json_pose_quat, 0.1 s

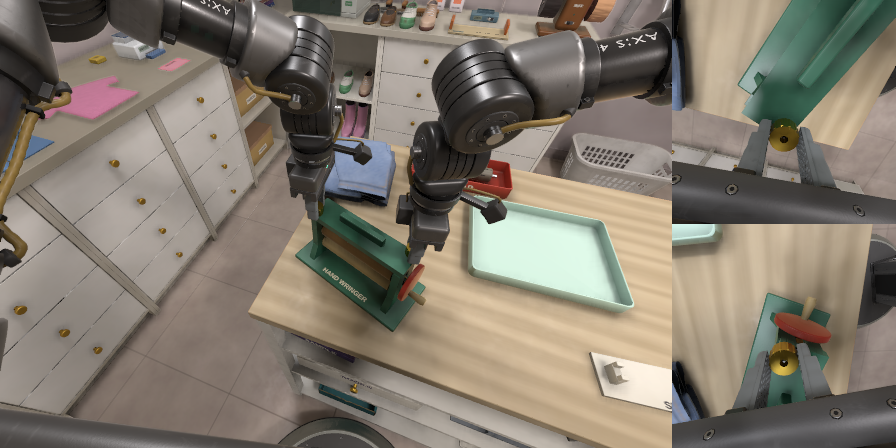R 444 -99 165, 0 0 -100, -100 6 0, 29. L 528 89 164, 0 0 -100, -98 18 0, 29. Base. Camera 128 9 589, 65 7 -76, 10 -99 0
{"right": {"position": [0.444, -0.099, 0.165], "rotation": [0.001, -0.687, 0.727, 0.001], "gripper": 0.029}, "left": {"position": [0.528, 0.089, 0.164], "rotation": [0.001, -0.639, 0.769, 0.002], "gripper": 0.029}, "base": [0.000, 0.000, 0.000]}

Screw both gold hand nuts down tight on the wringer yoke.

{"right": {"position": [0.444, -0.100, 0.165], "rotation": [0.001, -0.484, 0.875, 0.001], "gripper": 0.026}, "left": {"position": [0.527, 0.089, 0.164], "rotation": [0.001, -0.426, 0.905, 0.002], "gripper": 0.025}}
